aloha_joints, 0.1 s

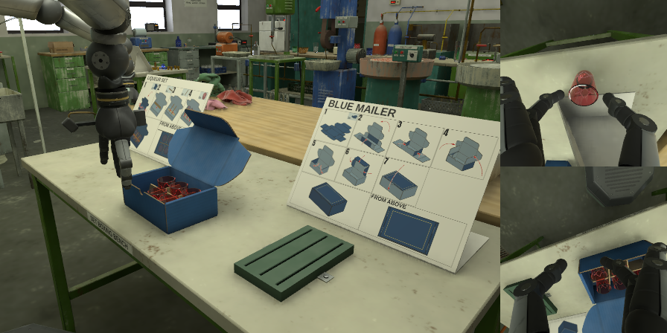R joints 109 70 -128 133 -70 -9 62, 356 -325 931, 1 0 -100, 3 100 0, 51, tips 0 -35 145, 23 98 133, 0 34 146, -23 103 129. L joints 87 51 -123 56 -59 27 -78, 558 502 847, -3 -17 -98, 100 3 -4, 59, tips 0 39 144, 23 -101 131, 0 -38 146, -23 -99 132. Torso joints 796. Base. Camera 215 -1123 1220, 46 82 -33, 87 -49 -1
[1.519, 0.887, -2.144, 0.969, -1.027, 0.476, -1.361, 0.47, 0.000, 0.039, 0.144, 0.023, -0.101, 0.131, 0.000, -0.038, 0.146, -0.023, -0.099, 0.132, 1.897, 1.217, -2.231, 2.323, -1.226, -0.163, 1.074, 0.41, 0.000, -0.035, 0.145, 0.023, 0.098, 0.133, 0.000, 0.034, 0.146, -0.023, 0.103, 0.129, 0.796, 0.000, 0.000, 0.000]

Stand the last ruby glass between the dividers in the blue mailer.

[1.504, 0.884, -2.141, 0.962, -1.013, 0.474, -1.359, 0.48, 0.000, 0.040, 0.144, 0.023, -0.103, 0.129, 0.000, -0.038, 0.146, -0.023, -0.102, 0.129, 1.897, 1.218, -2.231, 2.324, -1.226, -0.163, 1.074, 0.41, 0.000, -0.035, 0.145, 0.023, 0.102, 0.129, 0.000, 0.034, 0.146, -0.023, 0.103, 0.129, 0.796, 0.000, 0.000, 0.000]
